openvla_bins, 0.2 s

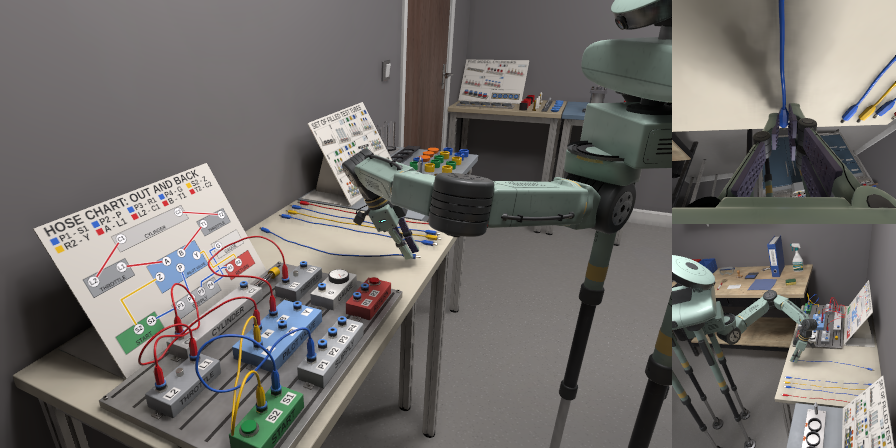R 178 65 1188, 49 79 37, 28 -55 79, 11. Base. Camera 579, -3 -92 -40

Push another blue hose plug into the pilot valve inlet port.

122 98 107 130 114 141 0 128 128 128
